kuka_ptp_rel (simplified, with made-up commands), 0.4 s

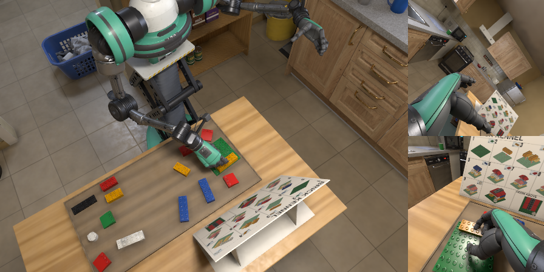R joints 11 14 -12 105 26 -67 30, 511 -109 937, 3 49 -87, 100 -9 -1, 22, tips 16 19 124, 17 69 124, 6 43 74, -10 41 66, -21 40 58. L joints -11 44 32 106 -66 46 -149, 471 377 1191, 39 -92 -2, -92 -39 2, 96, tips 15 12 123, 21 -106 124, 4 -106 125, -13 -107 122, -28 -104 102. Torso joints 362. Base. Camera 892 -485 2014, -40 31 -86, 66 75 -4

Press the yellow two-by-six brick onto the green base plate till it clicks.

R: PTP_REL {A1 0.31, A2 0.04, A3 -0.13, A4 -0.69, A5 0.30, A6 0.12, A7 -0.42}
R: GRIP(28.6)
R: SET_thumb({thumb_x -1.1, thumb_y -0.9, thumb_z 0.0})
R: SET_index({index_x -1.4, index_y 5.0, index_z 0.5})
R: SET_ring({ring_x 0.0, ring_y -1.1, ring_z 0.0})
R: SET_little({little_x -0.4, little_y -1.1, little_z 0.8})
L: PTP_REL {A1 0.07, A2 0.09, A3 -0.08, A4 -0.01, A5 -0.03, A6 -0.06, A7 0.09}
